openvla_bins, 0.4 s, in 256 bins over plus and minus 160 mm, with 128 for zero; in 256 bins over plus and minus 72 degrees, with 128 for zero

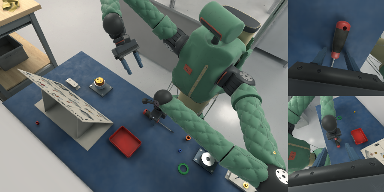R -41 -126 813, 43 84 33, -73 53 -43, 58. L 70 130 988, -9 56 82, 59 -64 49, 58. Base. Camera 900, 8 -56 -82

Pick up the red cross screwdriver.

128 128 128 128 128 128 135 127 129 130 128 128 128 134 128 128 128
